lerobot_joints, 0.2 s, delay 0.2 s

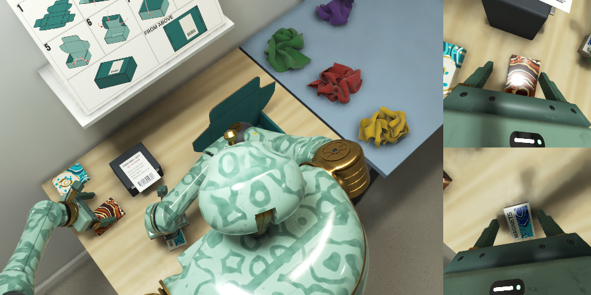R joints 64 -3 -95 97 88 -118 159, 325 81 35, 16 -6 -99, -32 -95 0, 81. L joints 79 48 -102 82 132 -52 -58, 509 203 37, 3 -57 -82, -100 -6 0, 96. Torso joints 326. Base. Camera -66 166 1253, 36 -27 -89, -64 -77 -3
{"right_j1.pos": 63.9, "right_j2.pos": -3.4, "right_j3.pos": -95.4, "right_j4.pos": 96.5, "right_j5.pos": 87.6, "right_j6.pos": -118.2, "right_j7.pos": 159.0, "right_grip.pos": 74, "left_j1.pos": 78.8, "left_j2.pos": 47.8, "left_j3.pos": -102.4, "left_j4.pos": 81.6, "left_j5.pos": 131.9, "left_j6.pos": -52.0, "left_j7.pos": -58.2, "left_grip.pos": 88, "t1.pos": 325.9, "forward.pos": 0.0, "left.pos": 0.0, "turn_left.pos": 0.0}

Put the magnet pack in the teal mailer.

{"right_j1.pos": 61.2, "right_j2.pos": -3.7, "right_j3.pos": -97.7, "right_j4.pos": 95.9, "right_j5.pos": 84.1, "right_j6.pos": -116.5, "right_j7.pos": 160.5, "right_grip.pos": 46, "left_j1.pos": 75.6, "left_j2.pos": 49.1, "left_j3.pos": -102.0, "left_j4.pos": 82.9, "left_j5.pos": 130.1, "left_j6.pos": -49.8, "left_j7.pos": -60.5, "left_grip.pos": 60, "t1.pos": 325.8, "forward.pos": 0.1, "left.pos": 0.1, "turn_left.pos": 0.0}
